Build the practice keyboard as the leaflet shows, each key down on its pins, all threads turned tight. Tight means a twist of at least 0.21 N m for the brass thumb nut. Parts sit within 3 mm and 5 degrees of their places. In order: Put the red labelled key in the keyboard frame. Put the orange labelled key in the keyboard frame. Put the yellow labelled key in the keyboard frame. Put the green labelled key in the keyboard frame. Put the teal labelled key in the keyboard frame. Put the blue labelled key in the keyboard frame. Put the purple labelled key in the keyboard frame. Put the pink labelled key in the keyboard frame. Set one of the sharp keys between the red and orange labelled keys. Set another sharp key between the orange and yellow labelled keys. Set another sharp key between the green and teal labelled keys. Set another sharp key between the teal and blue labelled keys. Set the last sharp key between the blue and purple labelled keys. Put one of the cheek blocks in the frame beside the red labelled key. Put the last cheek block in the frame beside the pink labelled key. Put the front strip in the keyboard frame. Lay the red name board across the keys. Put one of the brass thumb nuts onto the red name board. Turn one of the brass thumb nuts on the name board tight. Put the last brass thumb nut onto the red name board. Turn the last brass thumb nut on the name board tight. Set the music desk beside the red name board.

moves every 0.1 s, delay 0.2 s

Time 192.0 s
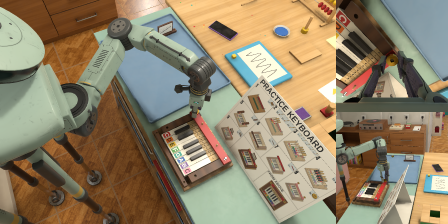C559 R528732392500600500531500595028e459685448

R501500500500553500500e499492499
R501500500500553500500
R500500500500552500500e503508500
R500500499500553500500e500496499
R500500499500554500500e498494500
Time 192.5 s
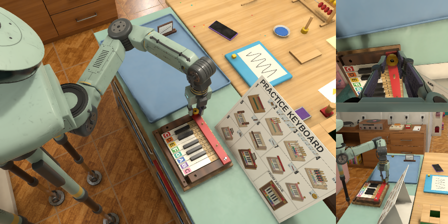C559 R528732392500600500596500526028e459686448

R500500499500553500500
R500500499500553500500e502505500
R500500499500553500500e499493499
R500500499500553500500e500496499
R500500499500554500500
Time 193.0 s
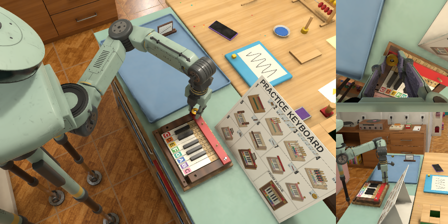C559 R528732392500600500574500433028e459687448

R500500499500553500500e500499500
R500500499500553500500e499491499
R500500499500548500500
R500500499500530500500
R500500499500512500500e501499499
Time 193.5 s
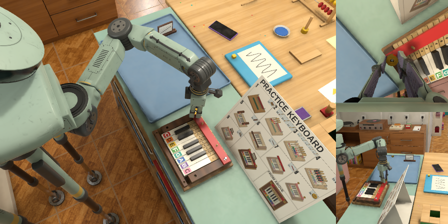C559 R529732392500600500484500401028e459685448

hold
hold
R500500499500488500510
R500500499500474500508
R500500500500459500500e498490499
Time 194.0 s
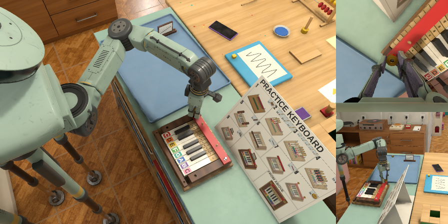C559 R529732392500600500467500406028e459686448

R500500500500448500500
R499500500500444500500e496485498
R500500500500443500500
R500499500500443500500e496483497
R500500500500442500500
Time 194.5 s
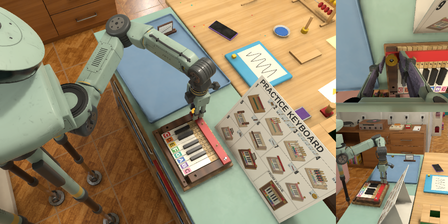C559 R528732392500600501551500414036e458681447

R500500501500443500500e496482496
R500500500500443500500
R500500500500443500500e499497500
R500500500500442500500
R500500500500442499500e498498500
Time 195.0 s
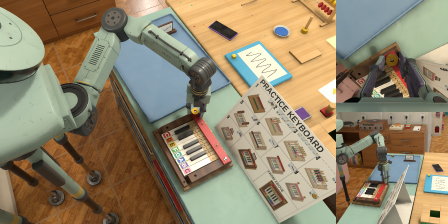C559 R529732392500600501600500505036e456672445

R500500500500442499500e499500500
R500500500500441500500
R500500500500442500500e501503501
R500500500500442500500
R500500500500442500500e500503501
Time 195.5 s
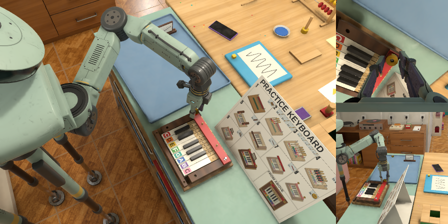C559 R529732392500600501542500591036e456671445

R500500500500443500500
R500500500500442500500e499497499
R500500500500442500500e500502501
R500500500500442499500
R500500500500442499500e500503501
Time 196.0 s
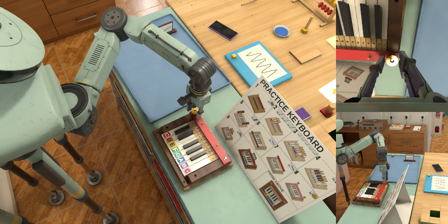C559 R528732392499600500439499579036e456671445

R500500500500443500500
R500500500500443500500
R500500500500446500500
R500500500500467500500
R500500500500488500500
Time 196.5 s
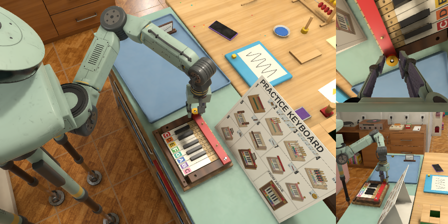C559 R529732392500600501401500483036e456670444

hold
hold
R500500500500512500464
R500500500500525500500e501507502
R500500500500538500500
